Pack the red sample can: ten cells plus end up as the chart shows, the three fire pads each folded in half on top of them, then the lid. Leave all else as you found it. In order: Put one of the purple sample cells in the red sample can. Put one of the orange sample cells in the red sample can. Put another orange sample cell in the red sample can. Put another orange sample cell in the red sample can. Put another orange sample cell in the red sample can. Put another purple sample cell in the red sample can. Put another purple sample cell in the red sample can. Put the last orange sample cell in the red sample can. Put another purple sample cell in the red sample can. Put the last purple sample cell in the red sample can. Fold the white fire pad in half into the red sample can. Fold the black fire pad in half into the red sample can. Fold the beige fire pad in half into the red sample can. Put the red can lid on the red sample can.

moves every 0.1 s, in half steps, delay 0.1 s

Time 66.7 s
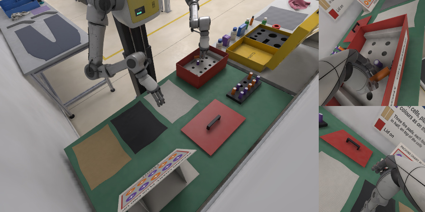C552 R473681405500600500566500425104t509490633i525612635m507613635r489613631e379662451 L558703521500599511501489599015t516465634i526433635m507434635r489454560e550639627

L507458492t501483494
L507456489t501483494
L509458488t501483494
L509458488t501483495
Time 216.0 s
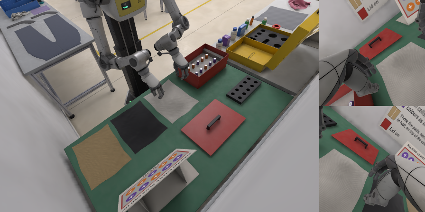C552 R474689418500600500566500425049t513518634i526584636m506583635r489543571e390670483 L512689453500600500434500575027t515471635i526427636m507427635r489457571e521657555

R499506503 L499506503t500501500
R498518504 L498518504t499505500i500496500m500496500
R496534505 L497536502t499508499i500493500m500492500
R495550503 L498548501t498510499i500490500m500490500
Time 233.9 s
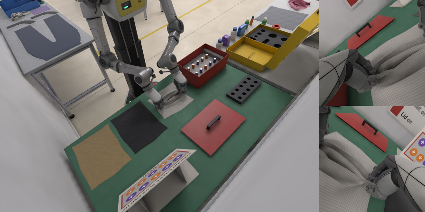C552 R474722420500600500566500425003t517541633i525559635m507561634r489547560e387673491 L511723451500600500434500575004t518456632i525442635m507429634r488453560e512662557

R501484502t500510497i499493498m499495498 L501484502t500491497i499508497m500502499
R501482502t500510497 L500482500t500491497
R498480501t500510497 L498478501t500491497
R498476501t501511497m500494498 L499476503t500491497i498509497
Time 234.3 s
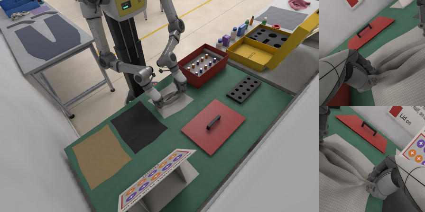C552 R474720420500600500566500425002t517541633i526559635m506561634r489547560e387673491 L511720450500600500434500575003t518455633i526441635m507430633r488453560e513662557

R501474502t501511497 L499476503t500491497
R501474502t501511496i498492497 L501474502t500491497m500501500
R499474503t501512496 L501474502t500491497
R499476503t501512496m499494497 L499474503t500491496i497509497
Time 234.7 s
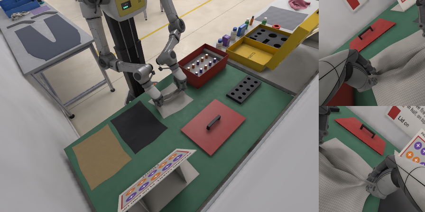C552 R474714419501600500566500425002t517542633i526559635m507561635r489547560e386672490 L511715451500600500434500575002t518455633i527442636m507431633r488453560e514661557

R499476503t501512496 L499478503t500490496m500501500
R499480503t501512496 L499482503t500490496
R499488503t501512496 L501488502t500490497i498509497
Rt501512496 Lt501490497
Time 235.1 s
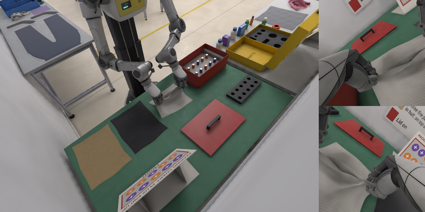C552 R474710420501600500566500425002t517542633i526559635m506561635r489547560e386672489 L511711451500600500434500575002t518455633i526442636m507432633r488453560e514661557

Rt501512496 Lt501490497i498510497
Rt501512496 Lt501490496m500501500
Rt501512496 Lt501489496
Rt501512496 Lt501489496i497510496
Rt501512496 Lt501489496m500501500
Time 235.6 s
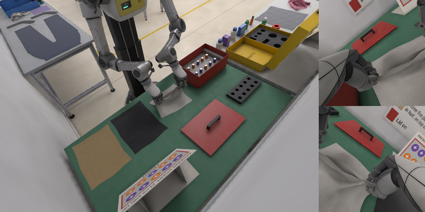C552 R474710420500600500566500425002t517542633i526559635m506561635r489547560e386672489 L511710450500600500434500575001t518455633i527442636m507433633r488453560e514661557

Rt501512496 Lt501489496
Rt501512496 Lt501489496
Rt501512496 Lt501489496
Rt501512496 Lt501489496
Rt501512496 Lt501489496
R501496502t501512496 L499496503t501489496
R501490502t501512496 L499492503t501489496
R499484503t501512496 L499484503t501489496
R498476501t501512496 L499474503t501489496
R499466503t501512496 L499468503t501489496
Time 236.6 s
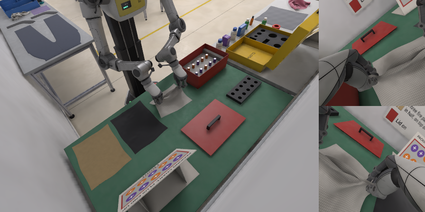C552 R474708420500600500566500425002t517542633i526559635m506561635r489547560e386672489 L511709450500600500434500575001t518455633i527442636m507433633r488453560e515661557

R501458502t501512496 L499460503t501489496e513490490
R501454502t501512496 L499456503t501489496
R499454503t501512496 L497454502t501489496
R498452505t501512496 L498452504t501489496
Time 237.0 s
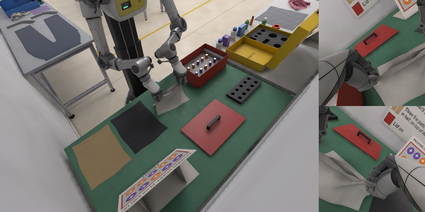C552 R474701420501600500566500425002t517542633i526559635m506561635r489547560e387672487 L511701451500600500434500575001t518455633i527442636m507433633r488453560e517659556

R497452506t501512496 L496452505t501489496
R496454509t501512496 L493452508t501489496
R494454510t501512496 L492454509t501489496
R493454511t501512496 L491454512t501489496
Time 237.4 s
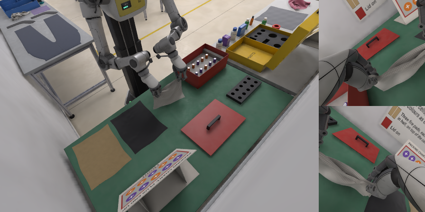C552 R473691420501600500566500425002t517542633i526559635m506561635r489547560e388671485 L510691451500600500434500575001t518455633i527442636m507433633r488453560e518658555

R491454512t501512496 L489456513t501489496e508492491
R489454513t501512496 L489456513t501489496e512488489
R488456516t501512496 L488456516t501489496e523482487
R488458519t501512496 L488456519502500499500t501489496e532476487
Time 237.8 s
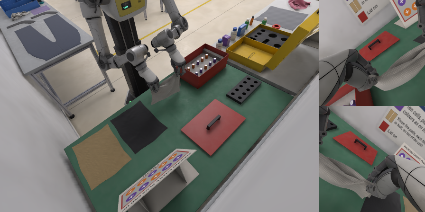C552 R471680423501600500566499425002t517542633i526559635m506561635r489547560e388670483 L507681454500600499434500575001t518455633i527442636m507433633r488453560e520656553

R486460520t501512496 L486460520t501489496e536472486
R486460520t501512496 L484460521t501489496i496511496e532474487
R484460521t501512496 L485460522t501489496e517484490
R482460522t501512496 L482460522t501489496e504492491
